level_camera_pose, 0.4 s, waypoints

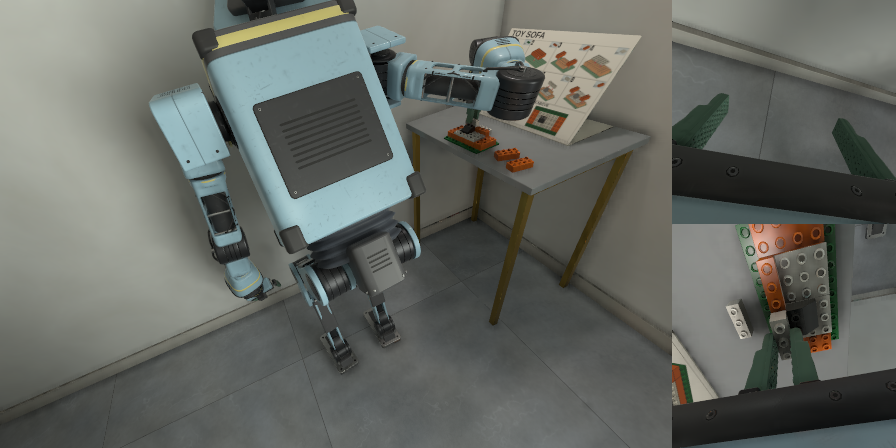R 396 460 1034, -4 100 7, -91 0 -41, 14. L -497 1016 840, -1 84 54, 91 -22 35, 110. Base. Camera 1251, -11 63 77, 98 18 0
R599615508496600507409500459014 L376754460499584554591478535110 B500500500

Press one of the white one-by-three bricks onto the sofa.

R599616508496600507409499459000
